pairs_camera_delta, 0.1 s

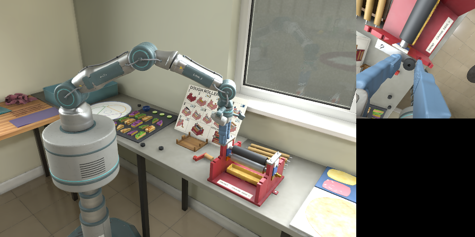R 205 103 1279, 0 90 43, -43 39 -81, 34. Base. Camera 838, 0 -90 -43

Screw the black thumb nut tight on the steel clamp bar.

position x=+0 y=+0 z=+2 rotation rx=+0.0 ry=+0.0 rz=-0.1 grip=-19 | base forward=+0 left=+0 turn_left=+0.0
